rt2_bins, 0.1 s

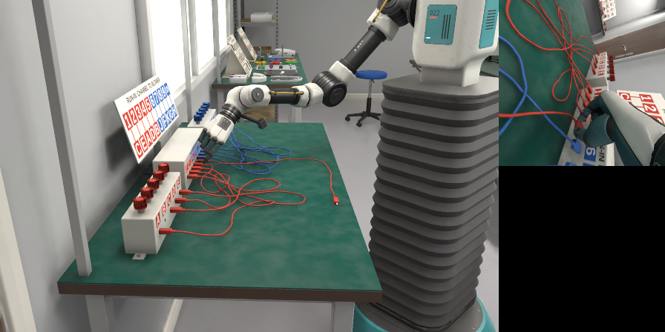R 620 -420 49, 41 -38 -83, 74 67 5, 2, tips 15 36 125, 16 62 126, 7 45 63, -11 43 56, -22 42 51. Base. Camera 1369 654 507, -61 -71 -35, -76 66 -1

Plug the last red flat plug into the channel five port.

0 129 127 128 126 130 130 255 128 128 128 128 128 128 128 128 128 128 128 128 128 128 128 128 128 128
